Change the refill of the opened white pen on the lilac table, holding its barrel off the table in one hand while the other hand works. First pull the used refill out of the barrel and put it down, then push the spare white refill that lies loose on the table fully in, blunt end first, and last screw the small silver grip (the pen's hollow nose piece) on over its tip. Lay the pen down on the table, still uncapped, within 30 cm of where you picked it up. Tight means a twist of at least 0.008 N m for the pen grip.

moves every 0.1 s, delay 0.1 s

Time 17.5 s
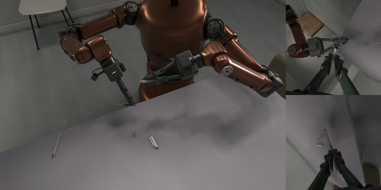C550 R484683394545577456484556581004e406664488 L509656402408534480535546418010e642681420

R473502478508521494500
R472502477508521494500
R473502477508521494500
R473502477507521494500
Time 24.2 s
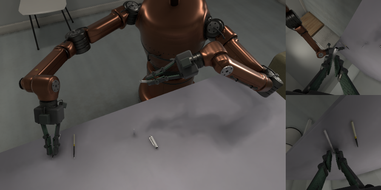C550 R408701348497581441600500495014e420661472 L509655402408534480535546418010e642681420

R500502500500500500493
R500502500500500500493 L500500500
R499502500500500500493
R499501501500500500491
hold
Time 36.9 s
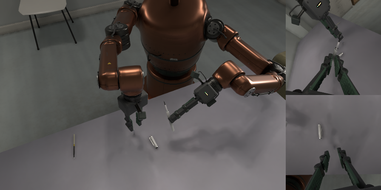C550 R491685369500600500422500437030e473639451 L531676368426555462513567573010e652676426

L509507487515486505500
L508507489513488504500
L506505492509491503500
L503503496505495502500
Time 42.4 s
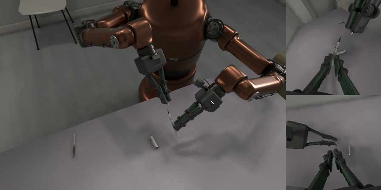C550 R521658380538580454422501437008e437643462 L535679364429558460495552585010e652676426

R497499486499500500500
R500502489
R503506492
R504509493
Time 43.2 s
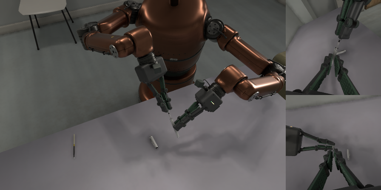C550 R522662373538580453422500437008e441645460 L535679364429558460495552585010e652676426

hold
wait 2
R500499500
R501499499
R502500498
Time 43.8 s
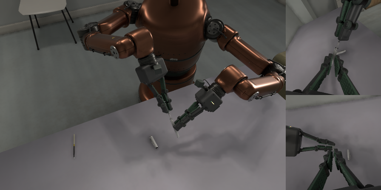C550 R522662373538580453422500437008e441645460 L535679364429558460495552585010e652676426

R502502498
R500503500
R499503502
R498503503
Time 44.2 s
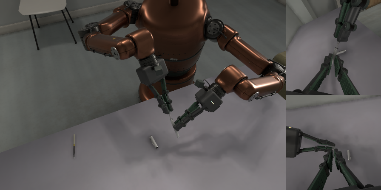C550 R523663373538580453422500437008e441645460 L535679364429558460495552585010e652676426

R498502503
hold
hold
hold
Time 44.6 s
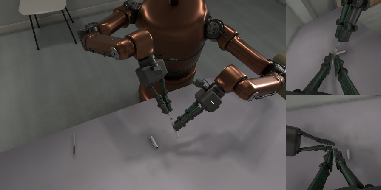C550 R522664373538580453422500437008e440646460 L534679364429558460495553585010e652676426

R501500499498494504500
R502499498494488508500
R502500498489477514500
R501500499485469518500
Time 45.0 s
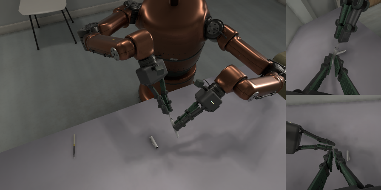C550 R523664373537580453431490428008e441645460 L535679364429558460495552585010e652676426

R501500500483464521500
R500500500483463522500
R501500500483462522500
R501500500483462522500
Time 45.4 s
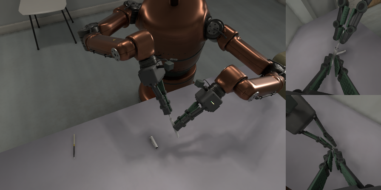C550 R523664372537580453475460412008e441645460 L535679364429558460495552585010e652676426

R501501499482462522500
R501501499483464521500
R500500500488475515500
hold
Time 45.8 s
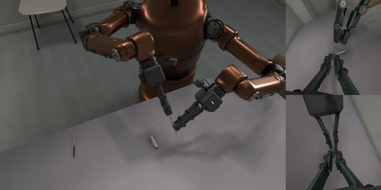C550 R523665372537580453524443422008e442645459 L535679364429558460495552585010e652676426

hold
hold
R501501499
R502503498
R502504498
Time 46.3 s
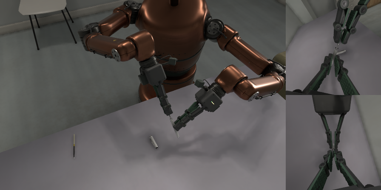C550 R523665372537580453527442423008e442645459 L535679364429558460495552585010e652676426

R502504498499498501500
R502503499495489506500
R502502499490479512500
R501502500486471517500
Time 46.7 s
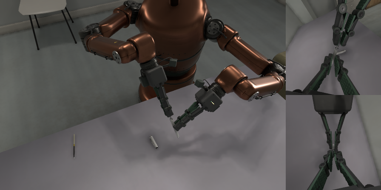C550 R524666371537580453534441427008e442646459 L535679364429558460495552585010e652676426

R500501500485469518500
R500501500486469518500
R501501499486469518500
R501501499486469519500
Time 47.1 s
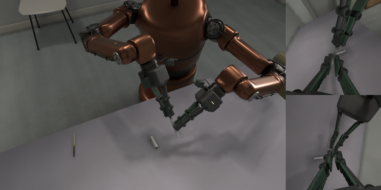C550 R524667371538580453570442457008e442646459 L535679364429558460495552585010e652676426

R501501500485469519500
R501501500485469519500
R501501500485469518500
R501501500486469518500 L500499500
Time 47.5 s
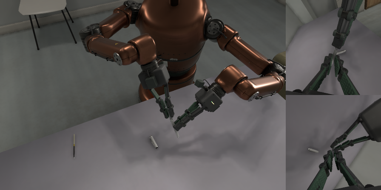C550 R524667370537580453590457498008e443646459 L535679364429558460495552585010e652676426

R501501500487470517500
R500500500491479512500
R500500500495489506500
hold
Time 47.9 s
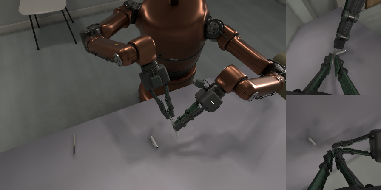C550 R524668370538580453591476532008e443646459 L535679364429558460495552585010e652676426

hold
hold
R501500500508518490500
R501500500516535480500
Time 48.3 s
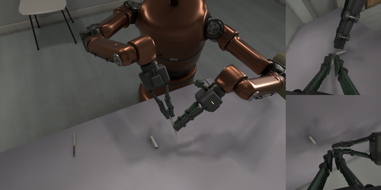C550 R524668370538580453591476533008e443646459 L535679364429558460495552585010e652676426

R500500500522548472500
R500500500523551470500
R500501500524552470500
R500501500524551470500e502505498
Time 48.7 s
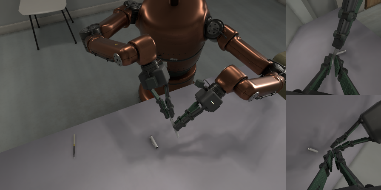C550 R525668370537580453580446473008e443646459 L535679364429558460495552585010e652676426

R500500500524551470500
R500501500524551470500
R500500500524551470500 L500499501500500500500
R500500500524551470500
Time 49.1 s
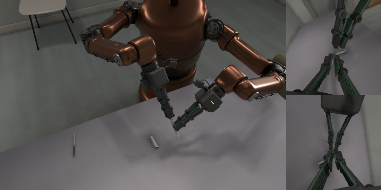C550 R525668370538580453523443421008e443648458 L534679364429558460495552585010e652676426

R500501500524551470500
R500501500524551470500
R500501501524551470500
R500500501524551471500
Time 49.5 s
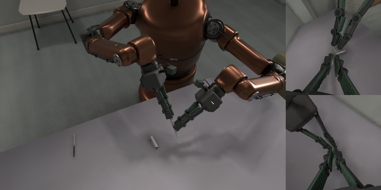C550 R525668370538580453453473416008e443648458 L535679364429558460495552585010e652676426

R500500501524551471500
R500500501524551470500 L500498500
R500500501524551470500
R500500501524551470500
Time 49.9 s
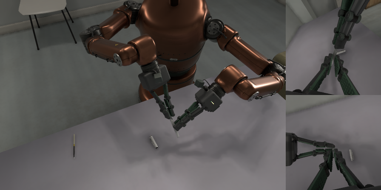C550 R525668370538580453410519460008e443648458 L535679364429558461495552585010e652676426

R500500501525551470500
R501500501525551470500
R501501501524551470500
R501501501524551470500
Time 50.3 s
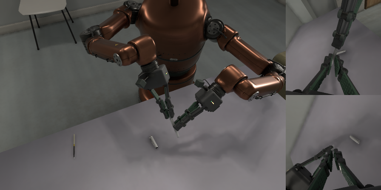C550 R524668370537580453420554528008e443648458 L535679364429558460495552585010e652676426

R501500501524551470500
R500500501524550469500
R501500501524550470500
R501500501524550470500
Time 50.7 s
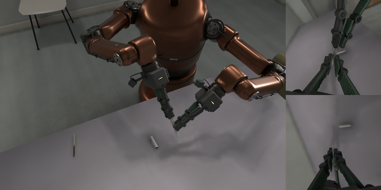C550 R524668370538580453477557579008e443649458 L535679364429558460495552585010e652676426

R501499501524551470500
R501500501523548471500
R500500501516534480500
hold
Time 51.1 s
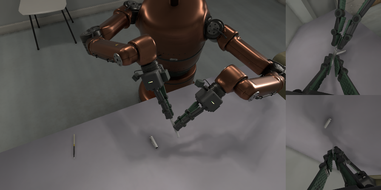C550 R525668370537580453545529584008e444649458 L535679364429558460495552585010e652676426

R501500500502504497500
hold
hold
R500500501500500500510
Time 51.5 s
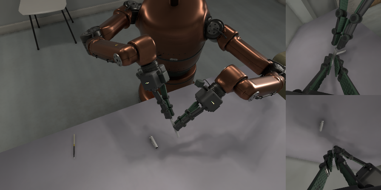C550 R524668370538580453553523581008e444649458 L535679364429558460495552585010e652676426

R500499501500500500507
hold
hold
R500499501498497502500
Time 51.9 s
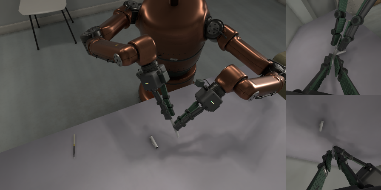C550 R525668370538580453554523581015e444649458 L535679364429558460495552585010e652676426

R500499501492483510500
R500499501484467519500
R500499500479455526500
R500499501477451528500
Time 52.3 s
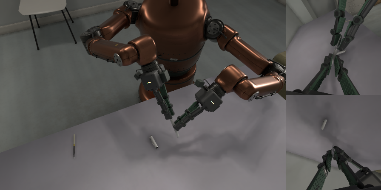C550 R525668370538580453528539588015e443649458 L535679364429558460495552585010e652676426

R500499501477451529500
R500499501477451529500
R499499500477451529500
R499499500477451529500
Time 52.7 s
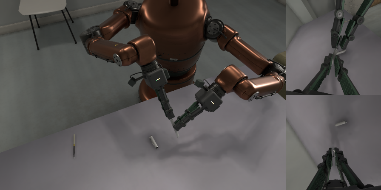C550 R525668370538580453460560569015e443649458 L535679364429558460495552585010e652676426

R499499500477451529500
R500500501477451529500
R500500501477451529500
R500500501477451529500
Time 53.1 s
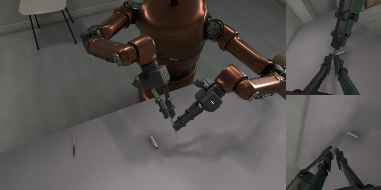C550 R525668370538580453413548513015e443648458 L535679364429558460495552585010e652676426

R500499500477451529500
R500499500477451529500
R500499500477451529500
R500500501477450529500
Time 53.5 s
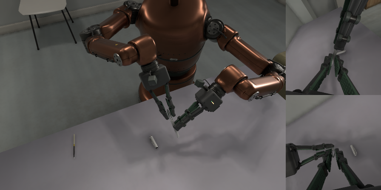C550 R525668370537580453414510450015e443647458 L535679364429558460495552585010e652676426

R500499501477450528500
R500499501477451528500
R500499500477451528500
R500500501477451529500
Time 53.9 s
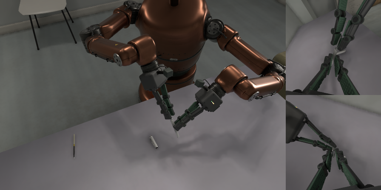C550 R524668370538580453462467414015e443647458 L535679364429558460495552585010e652676426

R500500501477451529500
R500500501477451529500
R500499500477451529500
R500499500477451529500
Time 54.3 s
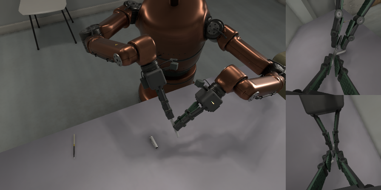C550 R524668370538580453530442425015e443647459 L535679364429558460495552585010e652676426

R500499500477451529500
R500499501477451529500
R500499501477451529500
R500499501478453528500
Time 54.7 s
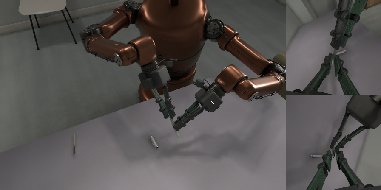C550 R524668370538580453582448477015e443646459 L535679364429558460495552585010e652676426

R500500500485467519500
hold
R500500500498496502500
R500499501499500501493
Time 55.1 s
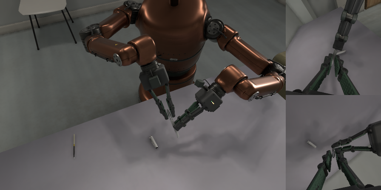C550 R524668370538580453593466517015e443647459 L535679364429558460495552585010e652676426

hold
R500499501500500500500
hold
R500500500502503498500
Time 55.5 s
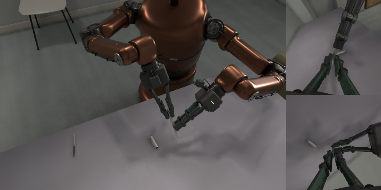C550 R525668370537580453593467517009e443646459 L535679364429558460495552585010e652676426

R500499500508518490500
R500499501516534480500
R500499501521546472500
R500500501523550470500
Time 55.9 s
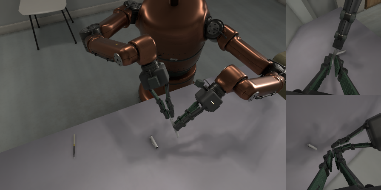C550 R525667370537580453587453489009e443646459 L535679364429558460495552585010e652676426

R500500500524551470500e501504499
R500500500524551470500
R500500500524551470500
R499500501524551470500
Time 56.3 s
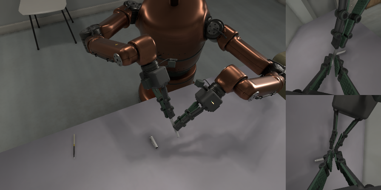C550 R525668370538580453540440431009e443647458 L535679364429558460495552585010e652676426

R499499501524551470500
R500500501524551470500
R500500501524551470500
R500500501524551470500
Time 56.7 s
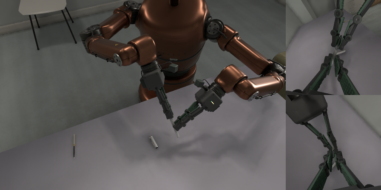C550 R525668370538580453469463412009e443648458 L534679364429558460495552585010e652676426

R500500501524551470500
R500500501524551470500
R500500501524551470500
R500500501524551471500
